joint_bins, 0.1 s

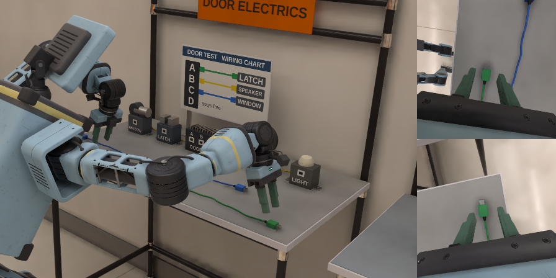R joints 142 82 -97 82 -109 101 -102, 451 -679 68, 2 -32 -95, -99 -12 2, 42. L joints 154 12 -107 106 -63 93 -4, 415 68 75, 0 33 -94, 100 1 0, 42. Torso joints 324. Base. Camera -670 -1451 722, 70 64 -33, 68 -73 5

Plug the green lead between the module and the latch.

135 127 119 125 129 125 128 98 128 127 128 128 128 128 132 98 128 128 128 128
